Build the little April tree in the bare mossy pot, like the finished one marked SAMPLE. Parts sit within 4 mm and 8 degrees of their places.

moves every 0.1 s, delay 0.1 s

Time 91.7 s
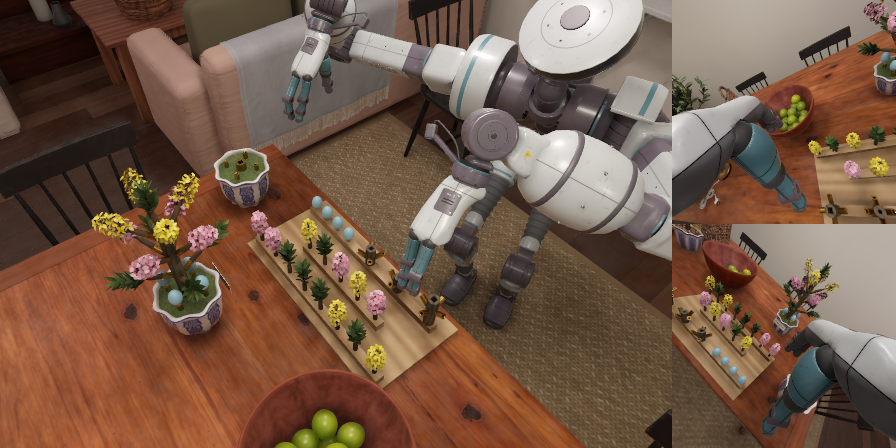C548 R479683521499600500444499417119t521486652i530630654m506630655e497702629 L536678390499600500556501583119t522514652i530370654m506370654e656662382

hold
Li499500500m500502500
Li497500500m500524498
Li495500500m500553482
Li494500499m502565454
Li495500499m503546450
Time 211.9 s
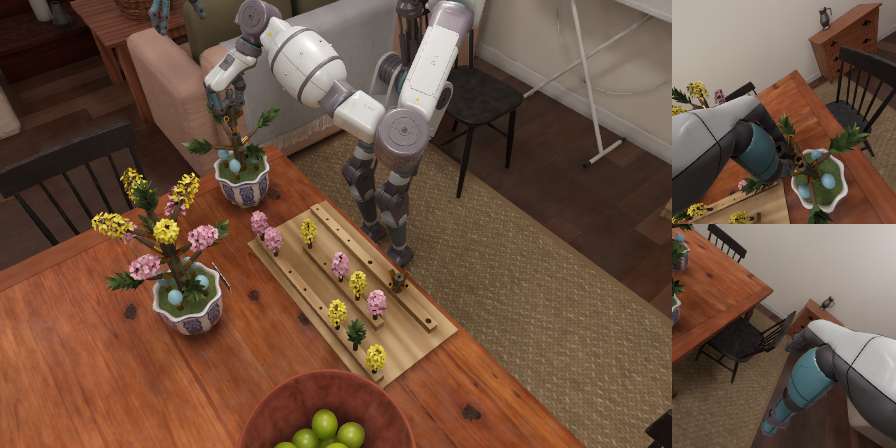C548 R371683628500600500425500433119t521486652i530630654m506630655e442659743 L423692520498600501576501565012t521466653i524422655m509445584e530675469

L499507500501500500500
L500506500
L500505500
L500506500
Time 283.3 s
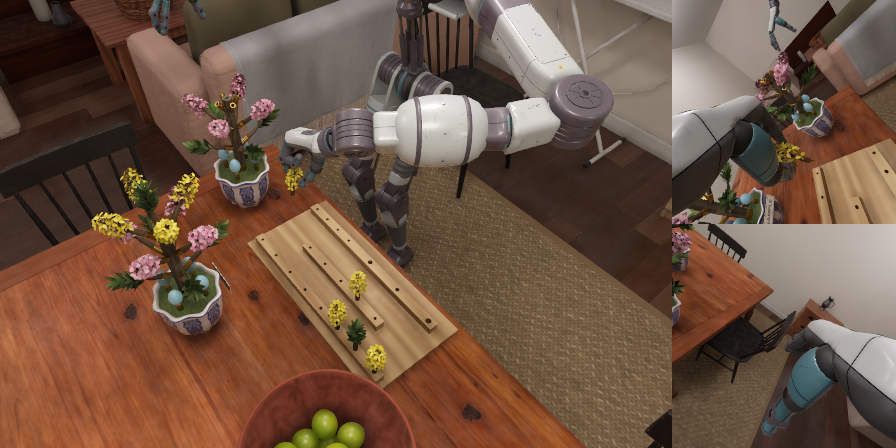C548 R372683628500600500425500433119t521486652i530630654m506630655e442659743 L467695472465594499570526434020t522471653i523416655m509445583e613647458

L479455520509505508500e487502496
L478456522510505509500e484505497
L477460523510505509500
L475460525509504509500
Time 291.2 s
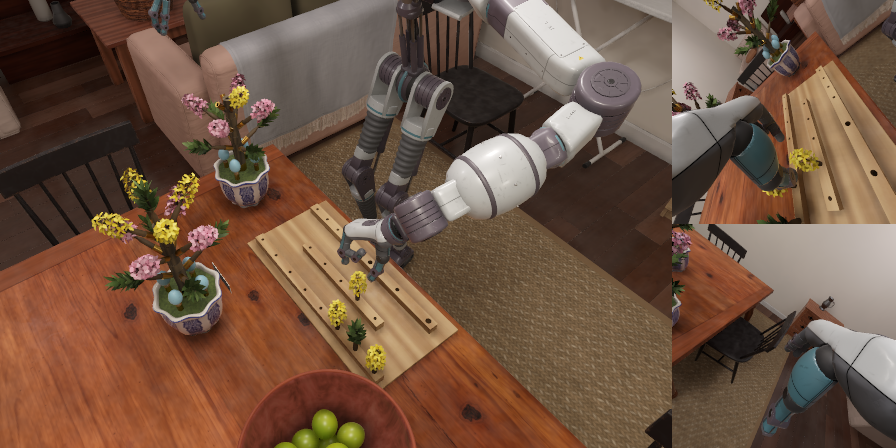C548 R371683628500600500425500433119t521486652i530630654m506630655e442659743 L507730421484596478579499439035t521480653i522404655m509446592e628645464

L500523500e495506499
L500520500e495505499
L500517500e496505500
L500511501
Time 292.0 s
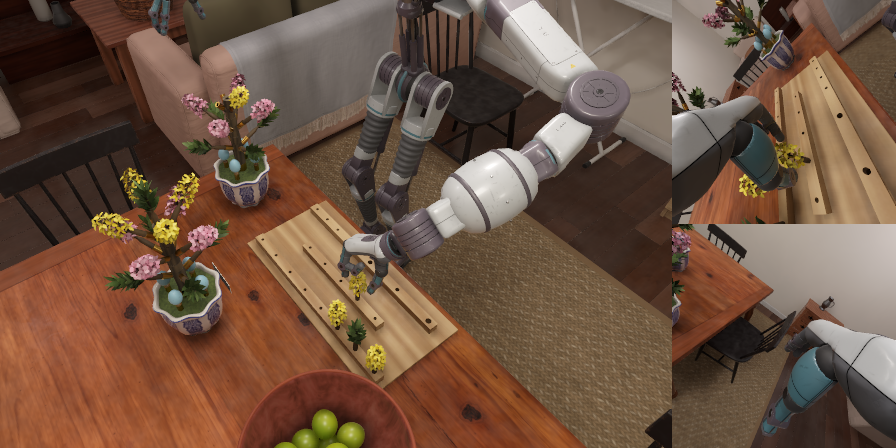C548 R371683628500600500425500433119t521486652i530630654m506630655e442659743 L507742421484596478579499439035t521480653i521404655m509446592e626649463

Li500505500
Lt500495500i501506500
Lt500496500i501506500
Lt500496500i501505500
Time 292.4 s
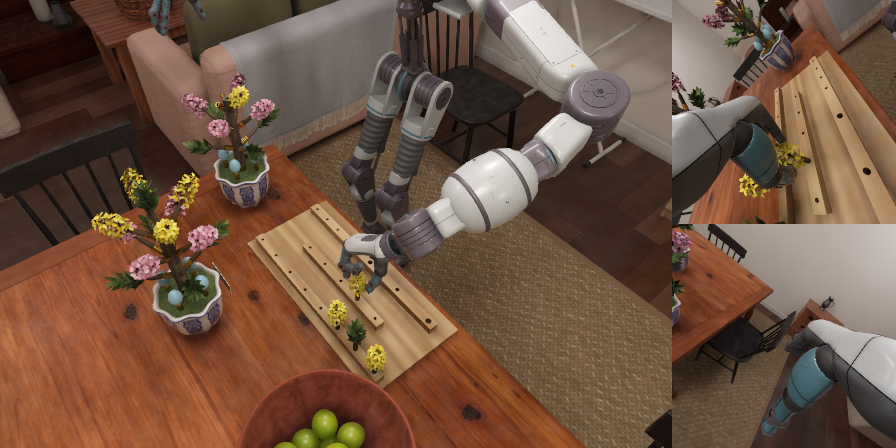C548 R371683628500600500425500433119t521486652i530630654m506630655e442659743 L507742421484596478579499439026t521474653i522411655m509446592e626649463

Lt500496500i500505500
Lt500496500i500505500
Lt500499500i500502500
Lt501496499i501504499m500500497
Lm500501496
Lt500494499i500506499m500500496
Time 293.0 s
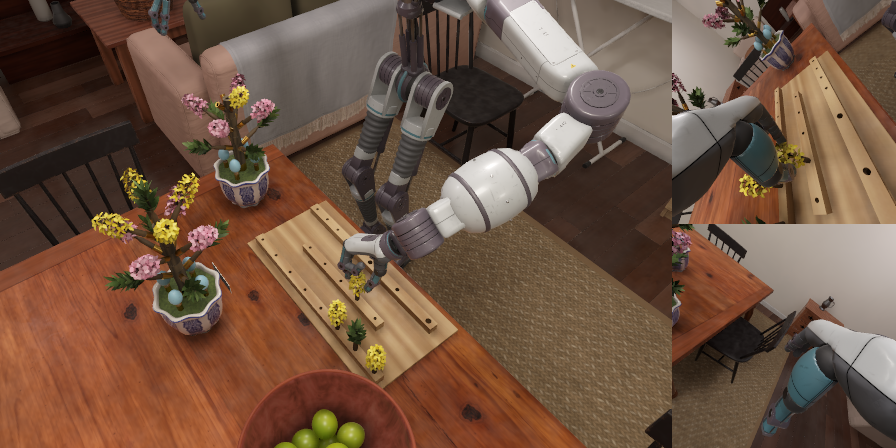C548 R371683628500600500425500433119t521486652i530630654m506630655e442659743 L507742421484596478579499439022t521472653i523415655m509446591e626649463

Li500506499m500500496
Lm500500496
Lm500500496
hold
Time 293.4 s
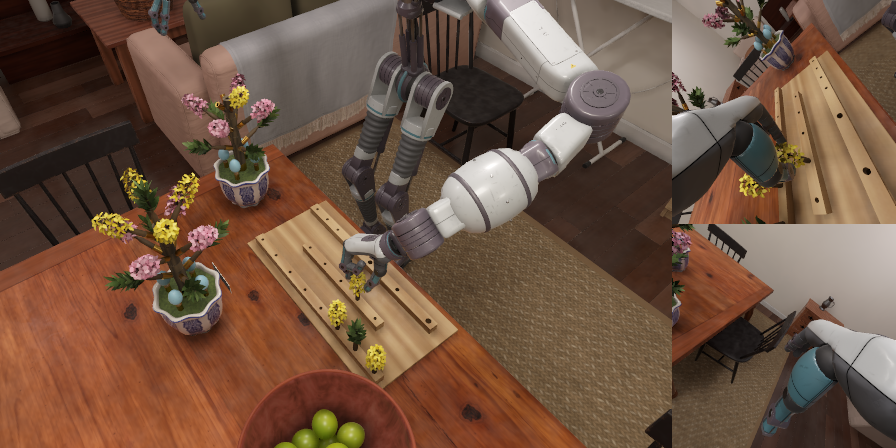C548 R371683628500600500425500433119t521486652i530630654m506630655e442659743 L507742421484596478579499439020t521471653i523416655m509446585e626649463

L500491500
L500478500
L494467504501500499500
L484462511502500498500
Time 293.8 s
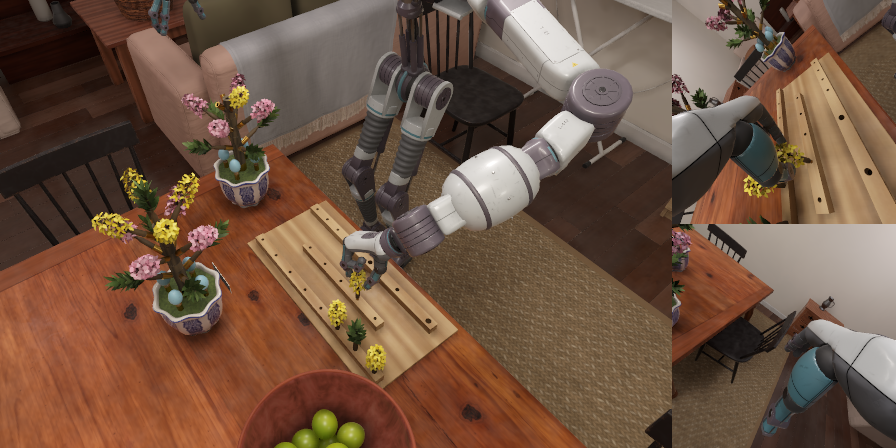C548 R371683628500600500425500433119t521486652i530630654m506630655e442659743 L507736421485596478579499439020t521471653i523416655m509446584e627646463

L474460517503500497500
L468461521503500496500
L464462523504500496500
L463462524504500495500e472500488
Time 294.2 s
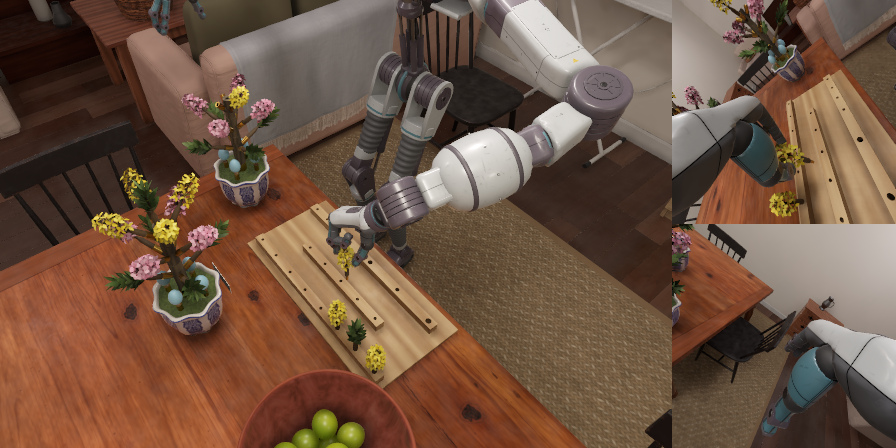C548 R371683628500600500425500433119t521486652i530630654m506630655e442659743 L496719429489598482579498439019t521471653i523416655m509446584e620646460

L463463525504500495500e468500488
L462464525504500495500e465501489
L461464526505501495500e461502489
L462467526505501494500e458501489
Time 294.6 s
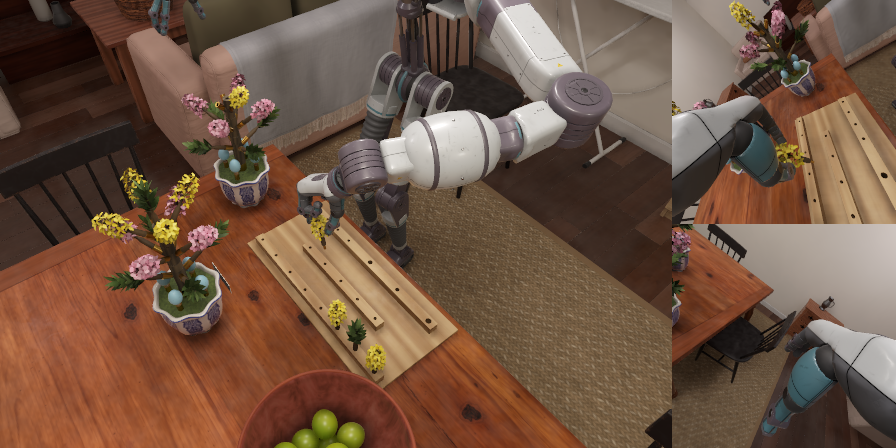C548 R371683628499600500425499433119t521486652i530630654m506630655e442659743 L480703439496599488579496439019t521471653i523416655m509446584e606646455

L461468526505500494500e456500490
L461465526505500495500e455497492
L461467527505500495500
L461468528505500494500
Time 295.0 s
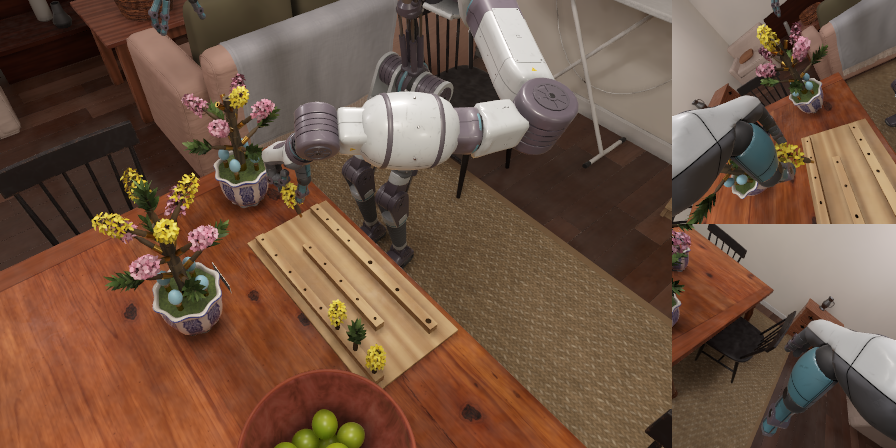C548 R371683628500600500425500433119t521486652i530630654m506630655e442659743 L464689451504600496579495438019t521471653i523416655m509446584e586645451

L461469528505500494500
L461469528504500495500
L460470528504500495500e449488501
L460470529504500494500e447486503
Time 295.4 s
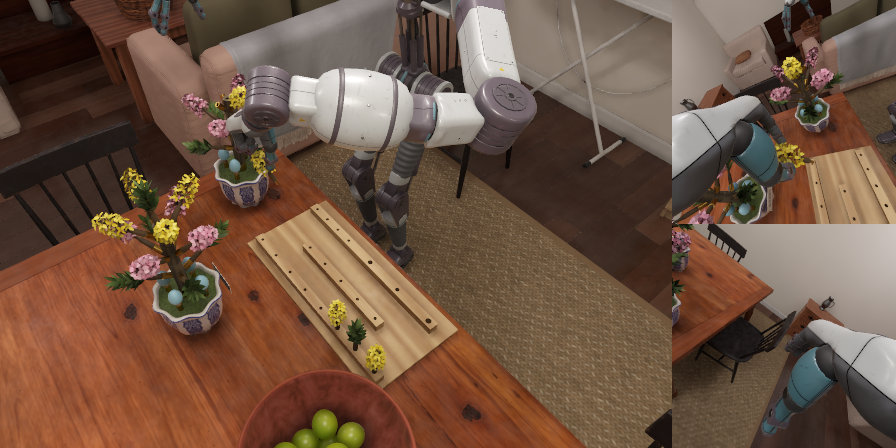C548 R371683628500600500425500433119t521486652i530630654m506630655e442659743 L447676463512599503578492438019t521471653i523416655m509446584e564642450

L460471530505500494500e447486506
L460472531505501495500e448487509
L460472531504501496500e449486511
L461474532504500495500e449486514
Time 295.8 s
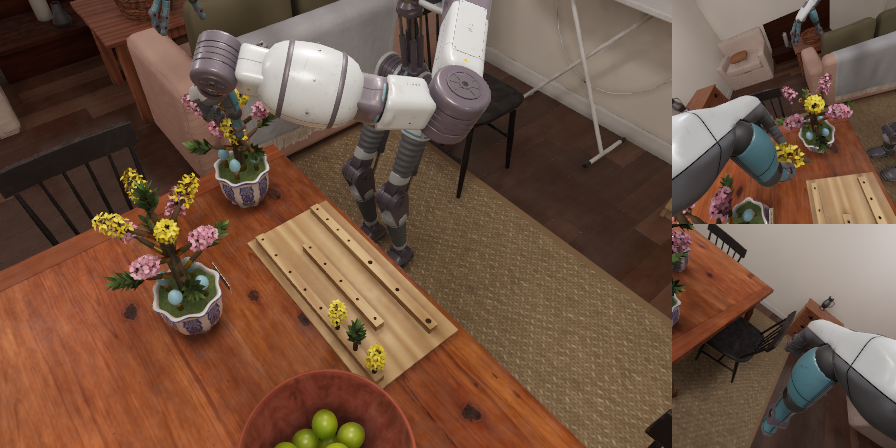C548 R371683628500600500425500433119t521486652i530630654m506630655e442659743 L430663476520597510577491437019t521471653i523416655m509446584e542636453

L461478533504500495500e450487516
L460478535503500496500e451486519
L461484537503500496500e453490521
L463490539503500497500e457492522
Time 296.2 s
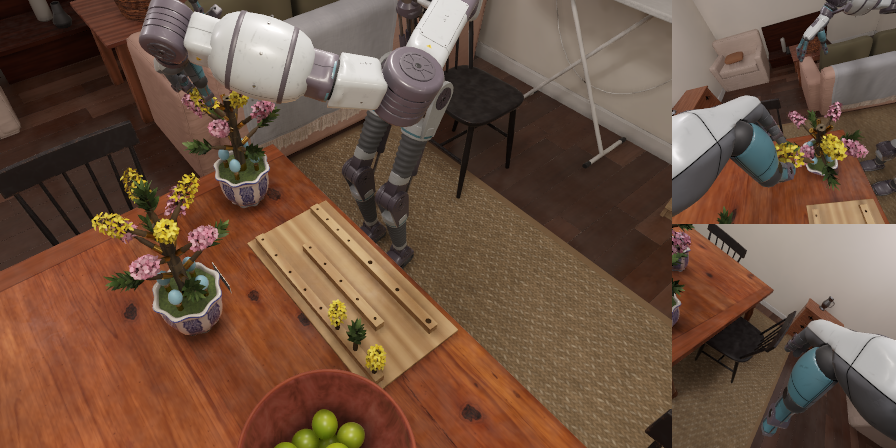C548 R371683628500600500425500433119t521486652i530630654m506630655e442659743 L413654490527595516576489436019t521471653i523416655m509446584e520630461

L473502535503500497500
L485513527502499498500
L496518516
L502514507501500500500
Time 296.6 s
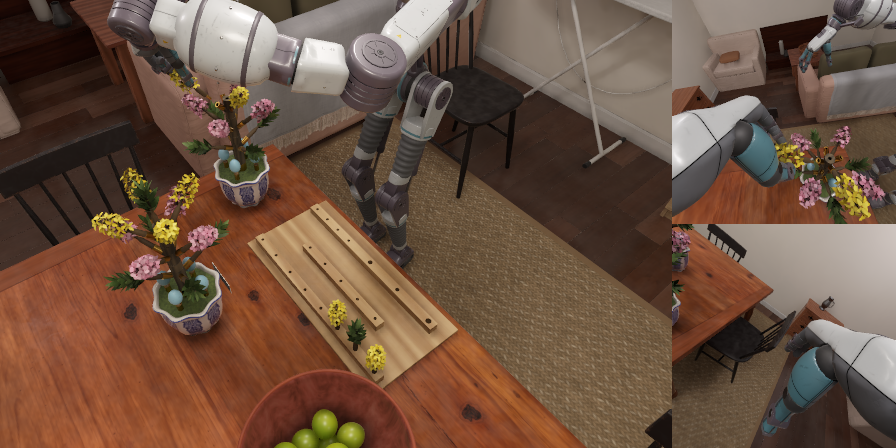C548 R371684628500600500425500433119t521486652i530630654m506630655e442659744 L403656504532593519576487436019t521471653i523416655m509446584e511632466

L503506501
L501503500
hold
hold
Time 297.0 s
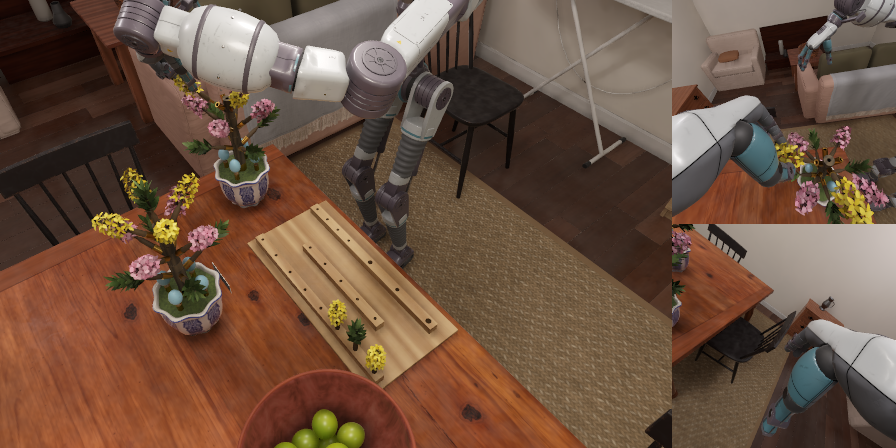C548 R372683628500600500425500433119t521486652i530630654m506630655e442659743 L404658504531593520576488436019t521471653i523416655m509446584e512634466

L502503501
L504506502501500499500
L504506502t501495499m500499499
L503505502
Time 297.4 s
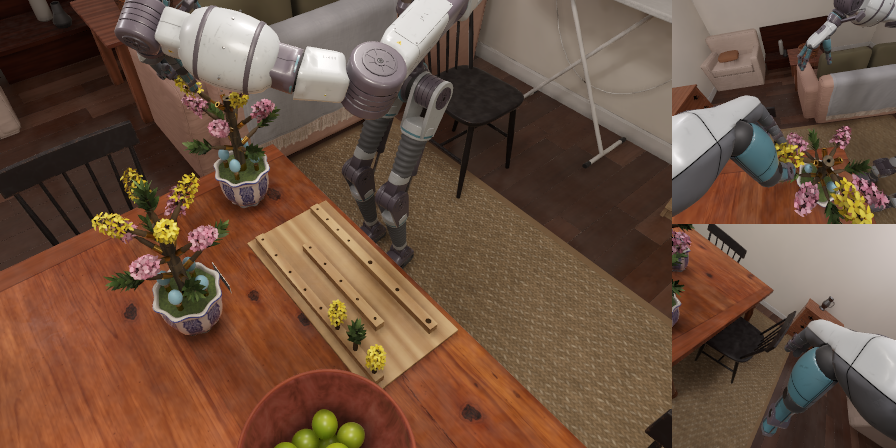C548 R371683628500600500425500433119t521486652i530630654m506630655e442659743 L405660505532592521576488436019t521471653i523416655m509446584e512635466

L502504503
L502505503
L503506503
L505508503
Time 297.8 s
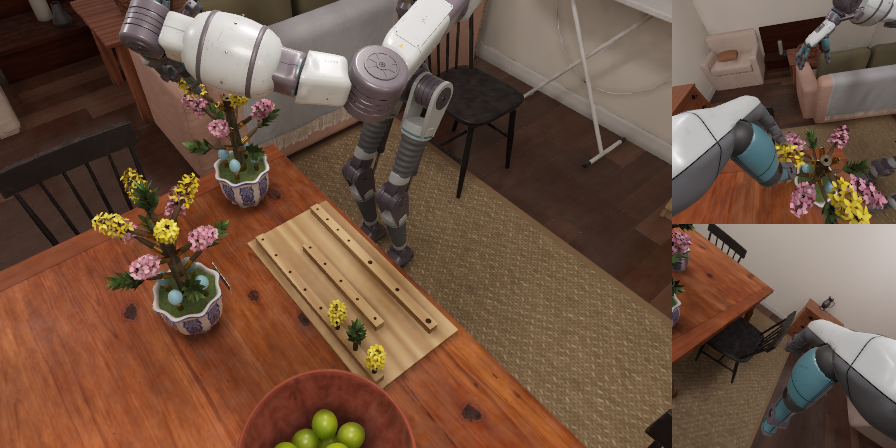C548 R371683628500600500425500433119t521486652i530630654m506630655e442659743 L406662506532593520576488436019t521470653i523416655m509445583e514636466

L505508504
L505507504
L503504502
L501502501
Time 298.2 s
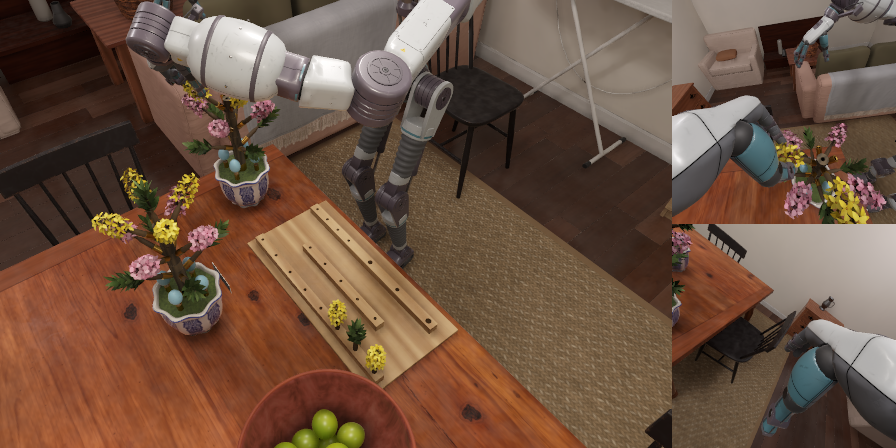C548 R371683628500600500425500433119t521486652i530630654m506630655e442659743 L408665508532592520576488436019t521470653i523416655m509445583e516639465

hold
hold
hold
Lt500498500i500502500
Lt500499500i500501500
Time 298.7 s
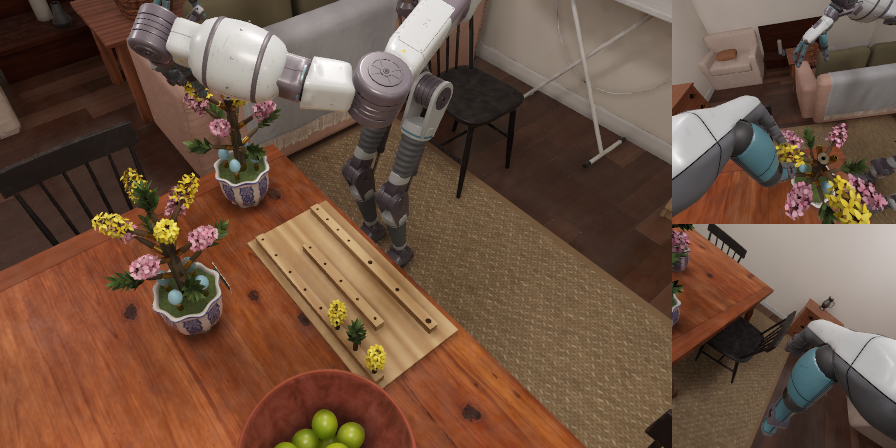C548 R371683628500600500425500433119t521486652i530630654m506630655e442659743 L408665508532592521576488436019t521470653i523416655m509445583e515639465

Lt500501500i500499500
hold
Lt500501500i500499500
Lt500501500i500499500
Lt500504500i499496500
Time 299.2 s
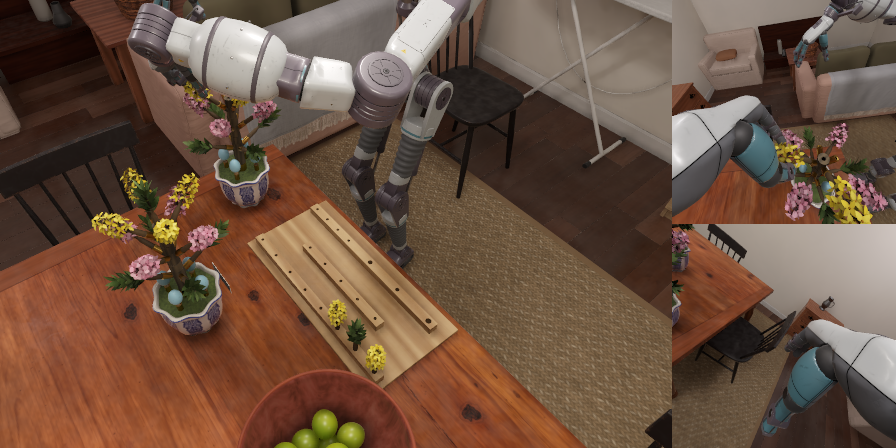C548 R371683628500600500425500433119t521486652i530630654m506630655e442659743 L408665508532592521576488436022t521472653i522414655m509445583e515639465

Lt500506500i499493500m500501504
Li499495500m500501507
Lt501502500m500500507
Lm500500505
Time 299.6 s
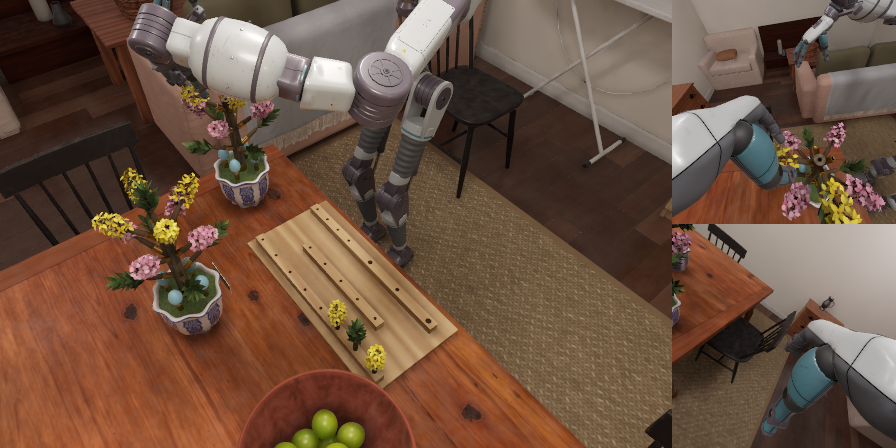C548 R371683628500600500425500433119t521486652i530630654m506630655e442659743 L408665508532592521576488436030t521477653i522408655m509446589e515639465

Lt500499500
L498496497t500501500i500498499m500500502e499494499
L491485492499499500500t500504500i500496499e493486502
L488475482498498501500i500496500e492481502
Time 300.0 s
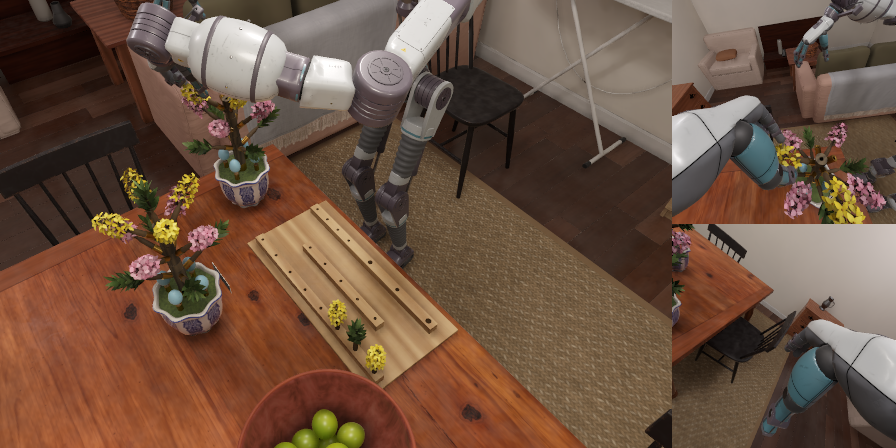C548 R372683628500600500425500433119t521486652i530630654m506630655e442659743 L406663506532592520576488436032t522478653i522406654m509446592e514636465

L492472469496496502500e499478499
L502481458494493502500e512482492
L515493452492492502500e526490484
L526507451492492503500e537499480
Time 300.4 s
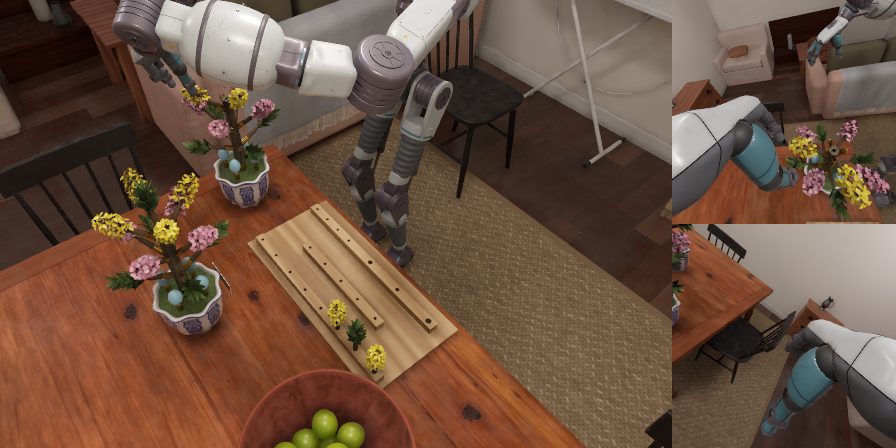C548 R371683628500600500425499433119t521486652i530630654m506630655e442659743 L407655490528595515581485444035t521480653i522403655m509446592e518629462

L531516453492491503500e545504479
L532515456491491503500e548502480
L533522460490490502500e548505482
L534525462490490503500e549507484
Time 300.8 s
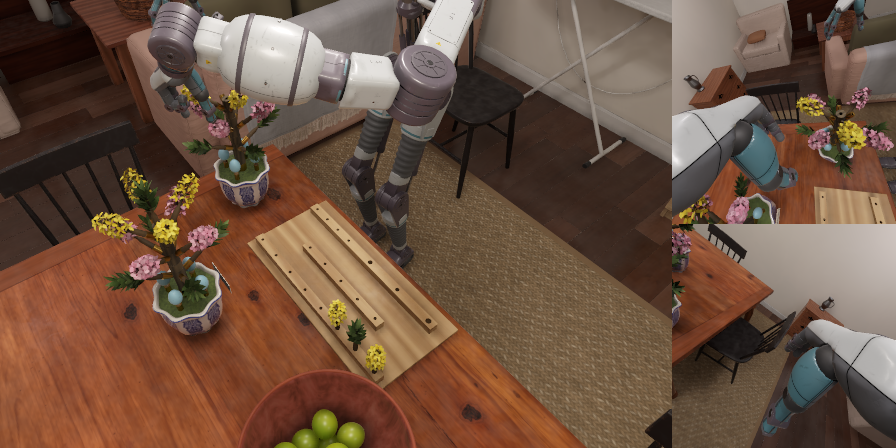C548 R372684628500600500425500433119t521486652i530630654m506630655e442659743 L421663471523597506589481458035t521480653i522403655m509446592e538631454

L534522462490490504500
L535525462490490503500
L535528464490489503500
L535527465490489503500
